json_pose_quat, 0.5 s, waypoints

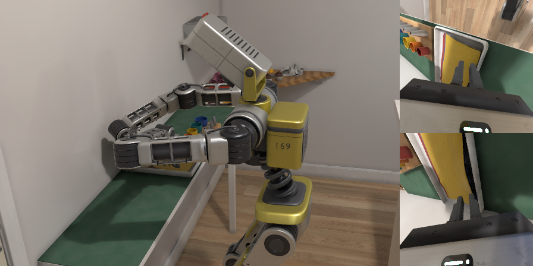R 526 -70 51, 5 -56 -83, -1 83 -56, 14. L 353 -77 53, 2 -56 -83, -3 83 -56, 14. Base. Camera -254 1364 856, 31 -86 -40, -95 -32 -4
{"right": {"position": [0.526, -0.070, 0.051], "rotation": [0.022, -0.011, 0.956, -0.294], "gripper": 0.014}, "left": {"position": [0.353, -0.077, 0.053], "rotation": [0.008, -0.016, 0.955, -0.295], "gripper": 0.014}, "base": [0.000, 0.000, 0.000]}

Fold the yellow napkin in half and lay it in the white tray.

{"right": {"position": [0.523, -0.056, 0.078], "rotation": [0.023, -0.012, 0.956, -0.292], "gripper": 0.024}, "left": {"position": [0.349, -0.061, 0.079], "rotation": [0.006, -0.017, 0.956, -0.292], "gripper": 0.024}}
